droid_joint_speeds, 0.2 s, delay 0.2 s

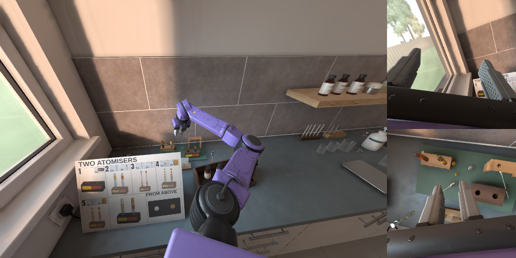R joints 101 117 93 100 49 97 2, 336 -696 200, 33 -26 -91, -75 -66 -8, 26. L joints 157 92 76 138 119 24 -30, 344 143 593, 53 -82 23, -66 -56 -50, 94. Torso joints 823. Base. Head -75 33. Camera 73 -86 650, 22 -81 -54, -96 -26 0

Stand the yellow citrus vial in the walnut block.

[0.01, 0.01, -0.03, -0.04, -0.06, -0.04, 0.09, 0.72, 0.00, 0.00, 0.00, 0.00, 0.00, 0.00, 0.00, 0.00, 0.000, 0.000, 0.000, 0.00, 0.00, 0.00]
